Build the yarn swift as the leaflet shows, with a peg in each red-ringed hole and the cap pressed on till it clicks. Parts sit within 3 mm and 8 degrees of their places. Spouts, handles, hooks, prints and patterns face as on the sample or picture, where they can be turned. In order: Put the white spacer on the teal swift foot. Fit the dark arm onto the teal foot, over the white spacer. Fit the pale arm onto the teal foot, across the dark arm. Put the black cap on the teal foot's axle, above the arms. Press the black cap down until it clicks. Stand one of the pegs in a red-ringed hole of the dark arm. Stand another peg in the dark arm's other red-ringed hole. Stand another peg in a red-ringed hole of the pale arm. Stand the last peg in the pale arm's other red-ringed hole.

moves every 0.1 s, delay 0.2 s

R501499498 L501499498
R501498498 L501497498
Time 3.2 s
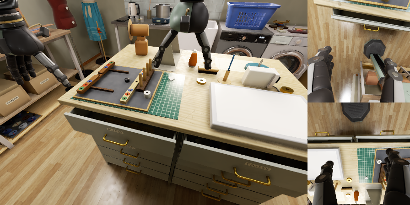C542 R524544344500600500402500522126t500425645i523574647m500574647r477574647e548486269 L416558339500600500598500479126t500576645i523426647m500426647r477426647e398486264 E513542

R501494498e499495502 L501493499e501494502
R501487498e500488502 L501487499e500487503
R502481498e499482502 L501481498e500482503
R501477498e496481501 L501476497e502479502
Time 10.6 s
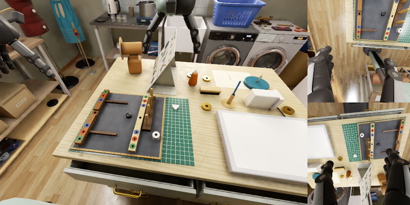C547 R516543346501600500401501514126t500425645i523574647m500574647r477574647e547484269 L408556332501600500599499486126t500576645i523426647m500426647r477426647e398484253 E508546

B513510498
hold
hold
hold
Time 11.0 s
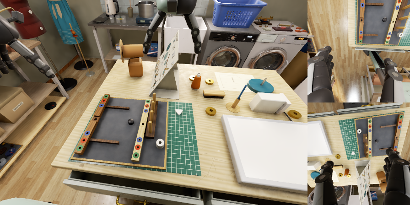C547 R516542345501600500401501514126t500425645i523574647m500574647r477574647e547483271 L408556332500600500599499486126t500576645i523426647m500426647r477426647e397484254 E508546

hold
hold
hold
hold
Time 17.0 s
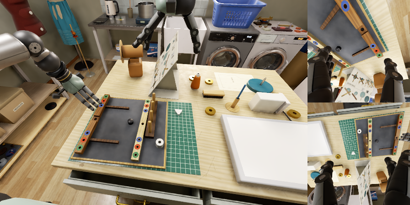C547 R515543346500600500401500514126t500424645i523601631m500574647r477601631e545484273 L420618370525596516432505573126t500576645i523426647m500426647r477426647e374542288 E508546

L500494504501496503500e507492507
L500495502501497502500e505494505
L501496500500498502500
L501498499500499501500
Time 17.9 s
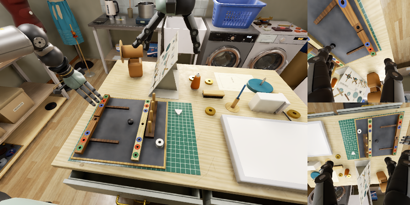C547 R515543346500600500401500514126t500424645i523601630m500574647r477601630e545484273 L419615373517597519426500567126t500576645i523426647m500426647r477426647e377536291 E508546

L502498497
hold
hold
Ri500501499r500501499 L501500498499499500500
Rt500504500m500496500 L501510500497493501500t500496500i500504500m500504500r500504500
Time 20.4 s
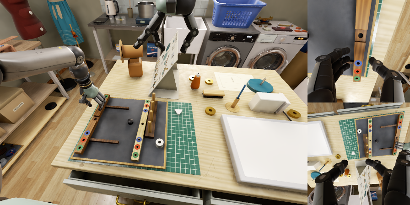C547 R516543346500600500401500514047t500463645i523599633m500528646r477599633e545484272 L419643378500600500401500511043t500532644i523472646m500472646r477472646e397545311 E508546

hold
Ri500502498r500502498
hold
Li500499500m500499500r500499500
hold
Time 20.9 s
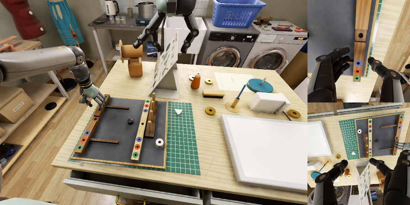C547 R516543346500600500401500514054t500463645i523600631m500535647r477600631e545483272 L419643378500600500401500511045t500533645i523470647m500470647r477470647e397545311 E508546

Ri500503497r500503497
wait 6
L500509498
L500519498
L501524499
L501522499
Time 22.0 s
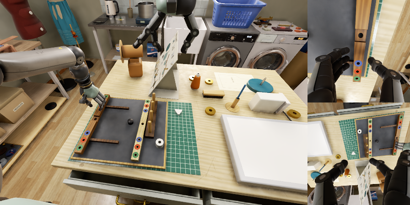C547 R516543346500600500401500514054t500463645i523600631m500535647r477600631e545483272 L418645379500600500401500511046t500533645i523469647m500469647r477469647e397545312 E508546

L501518499
L501512498
L502505498501500501500
L501501498
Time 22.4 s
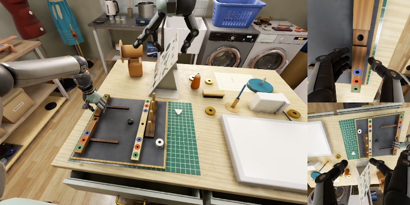C547 R516543346500600500401500514054t500463645i523600631m500535647r477600631e545483272 L418655378500600499401500510046t500533645i523469647m500469647r477469647e398551313 E508546

hold
hold
hold
Lt500497500i500504500m500504500r500504500
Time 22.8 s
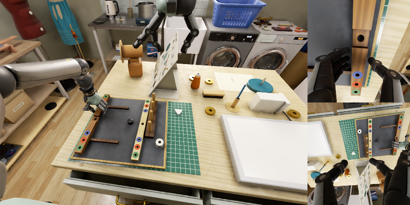C547 R516543346500600500401500514054t500463645i523600631m500535647r477600631e545483272 L418657379499600500401499510046t500533645i523469647m500469647r477469647e398552313 E508546

Lt500495500i500505500m500505500r500505500
L501498498t500495500i500505500m500505500r500505500
Lt500495500i500505500m500505500r500505500
Lt500495500i500505500m500505500r500505500
Lt500495500i500505500m500505500r500505500
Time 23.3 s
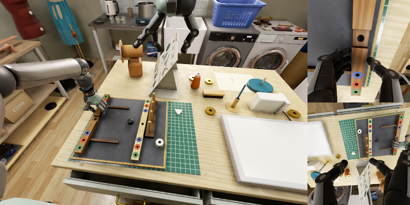C547 R516543346500600500401500514054t500463645i523600631m500535647r477600631e545483272 L418657378499600500401499511038t500529645i523473647m500473647r477473647e398552313 E508546

Lt500501500i500505500m500505500r500505500
Lt500488496i500506498m500506498r500506498
Lt500476490i500511496m500511496r500511496
Lt500466484i500515494m500515494r500515494
R502507497500498500500 L503492498500501500500t500468485
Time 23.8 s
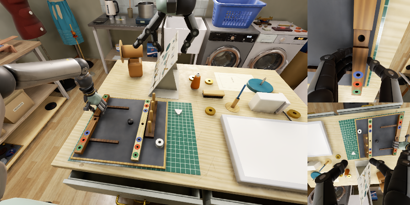C547 R516543346500600500401500514054t500463645i523600631m500535647r477600631e545483272 L418657378499600500401499510031t500527645i523478647m500478647r477478647e398552313 E508546

R501518495500493500500e517500506 L506480497500504500500i500517494m500516494r500516494
R501529493500489500500e527502509 L512472495500508500500m500517494
R501538491500486501500e529507514 L520469492500514500500
R501544491500484501500 L525470490500517500500
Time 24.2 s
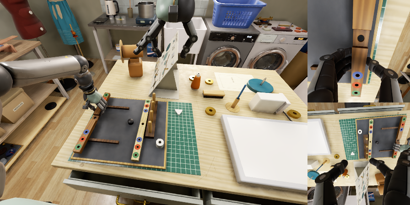C547 R516548345501600500400501507054t500463645i523600631m500535647r477600631e550483273 L420652378500600500401500515029t500524644i523478646m500478646r477478646e398550312 E508546

R499547491500483500500 L528471490500518500500
R498548491501482500500 L528473489499518500500
R498549490501481501500 L529475489499518500500e511483504
R499550490500481501500 L530475489500519500500e512482504
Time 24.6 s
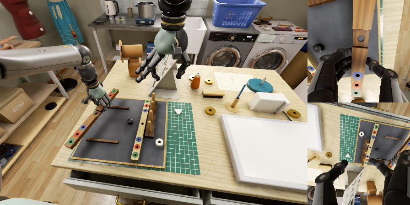C547 R515565342501600500401501486054t500463645i523600631m500535647r477600631e562487279 L429641375500600501407499536029t500524644i523478646m500478646r477478646e397542312 E508546

R499550490500482500500 L531474489500519500500
R500550490500482500500 L531475488499518500500
R499549491500482501500 L530475489499518500500
R499550491500481501500 L530475489500518500500e518481504
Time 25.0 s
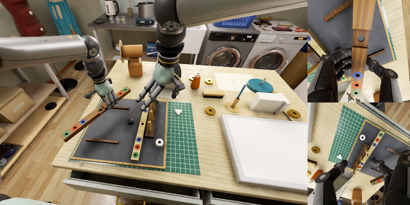C547 R513591338501600500410501456054t500463645i523600631m500535647r477600631e568494287 L443629371500600501423500564029t500524644i523478646m500478646r477478646e400535312 E508546

R499549491500482500500 L531475489500518500500e520475502
R499548491500482500500 L528476489500517501500e520478502
R499549491501482501500 L525478490500515500500
R498549490501482501500 L518485493500511500500
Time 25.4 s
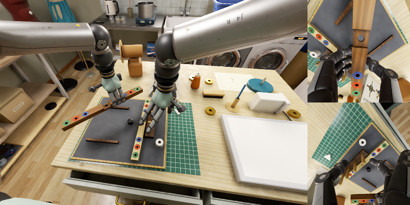C547 R513613335501600500426500433054t500463645i523600631m500535647r477600631e568503294 L456618366500600501443500582029t500524644i523478646m500478646r477478646e406526312 E508546

R498548491500482501500 L509493497
R499544492500484500500 L502497498499501500500
R499536494501487500500 L500499499
R499529494501489501500e501526511
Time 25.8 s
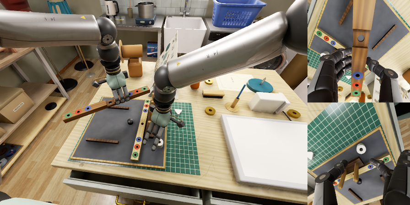C547 R511635332500600500448500415054t500463645i523600631m500535647r477600631e564514301 L462614365500600500455500589029t500524644i523478646m500478646r477478646e410522313 E508546

R500522495500491501500e505526510
R501514496500495500500e501516506
Re498507503
R501500498
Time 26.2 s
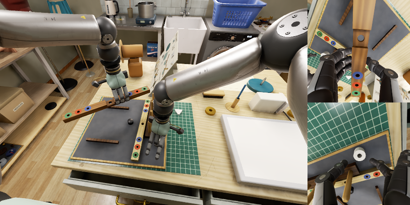C547 R511646330500600500461500408054t500463645i523600631m500535647r477600631e564524305 L462614365500600500455500589029t500524644i523478646m500478646r477478646e411522313 E508546

hold
L500499498
hold
hold
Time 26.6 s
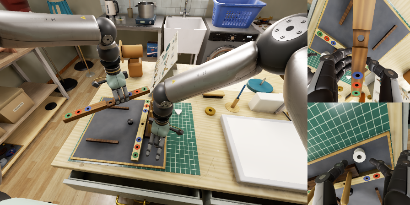C547 R511648330500600500462500408054t500463645i523600631m500535647r477600631e563526306 L462614365500600500455500589029t500524644i523478646m500478646r477478646e411522313 E508546

R501498499
R500498499
hold
hold
hold
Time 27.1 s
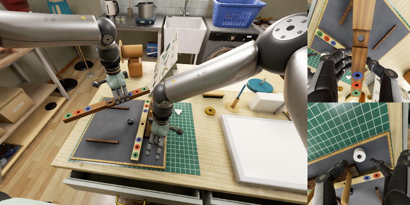C547 R511648330500600500462500408054t500463645i523600631m500535647r477600631e563526306 L462614365500600500455500589029t500524644i523478646m500478646r477478646e410522313 E508546

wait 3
R500507498500499500500
R498516497
R498519498e499521506
R500518499e504523506
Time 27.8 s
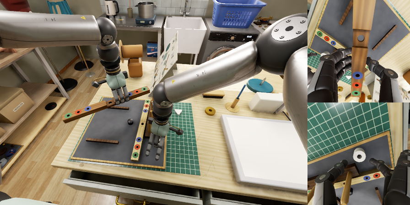C547 R511649330500600500462500407054t500463645i523600631m500535647r477600631e562527307 L462614365500600500455500589029t500524644i523478646m500478646r477478646e410522313 E508546

R501514499
R502510498
R501505498
hold
